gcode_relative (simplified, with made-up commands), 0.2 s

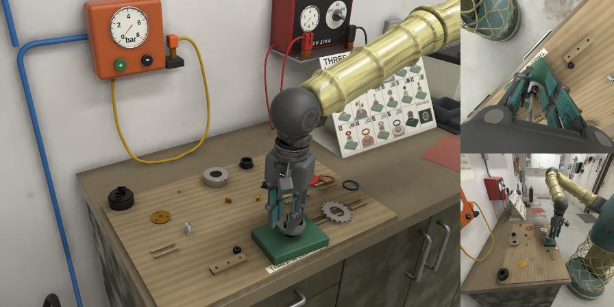R 583 -150 110, 0 0 -100, 99 16 0, 26. Camera 251 449 654, 53 -68 -51, -78 -62 1

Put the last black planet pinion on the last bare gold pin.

G91 G1 X1.4 Y6.7 Z4.3 A-0.3 B0.4 C-7.1 S26.5
